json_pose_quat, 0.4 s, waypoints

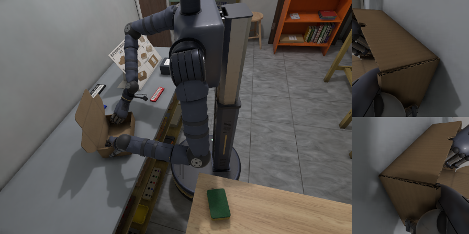R 511 -8 788, 71 -9 -70, -5 98 -18, 4, tips 13 46 121, 20 66 124, 4 65 123, -13 68 121, -27 71 109. L 488 230 783, 69 24 -68, -11 97 23, 5, tips 14 -39 122, 20 -60 124, 4 -58 124, -12 -56 120, -27 -60 109. Base. Camera 53 734 1583, 10 -67 -73, -99 -2 -12
{"right": {"position": [0.511, -0.008, 0.788], "rotation": [0.380, -0.057, 0.920, -0.074], "gripper": 0.004, "thumb": [0.013, 0.046, 0.121], "index": [0.020, 0.066, 0.124], "middle": [0.004, 0.065, 0.123], "ring": [-0.013, 0.068, 0.121], "little": [-0.027, 0.071, 0.109]}, "left": {"position": [0.488, 0.230, 0.783], "rotation": [0.376, -0.008, 0.918, 0.129], "gripper": 0.005, "thumb": [0.014, -0.039, 0.122], "index": [0.020, -0.060, 0.124], "middle": [0.004, -0.058, 0.124], "ring": [-0.012, -0.056, 0.120], "little": [-0.027, -0.060, 0.109]}, "base": [0.000, 0.000, 0.000]}

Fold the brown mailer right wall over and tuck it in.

{"right": {"position": [0.510, -0.008, 0.789], "rotation": [0.390, -0.066, 0.916, -0.069], "gripper": 0.000, "thumb": [0.020, 0.076, 0.104], "index": [0.020, 0.053, 0.120], "middle": [0.005, 0.058, 0.122], "ring": [-0.012, 0.063, 0.120], "little": [-0.027, 0.069, 0.109]}, "left": {"position": [0.488, 0.230, 0.776], "rotation": [0.381, -0.006, 0.915, 0.130], "gripper": 0.000, "thumb": [0.016, -0.058, 0.114], "index": [0.020, -0.051, 0.121], "middle": [0.004, -0.054, 0.123], "ring": [-0.012, -0.055, 0.120]}}
